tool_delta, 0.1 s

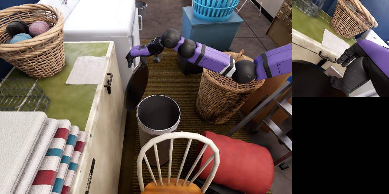R -67 534 640, -24 97 8, -92 -25 30, 34, tips 15 23 122, 21 72 123, 4 73 123, -12 73 120, -28 75 108. Base. Camera 1521, -2 77 64, 100 2 0

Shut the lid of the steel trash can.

R500487514498500500499t500500500i500500500m500500500r500500500l500500500
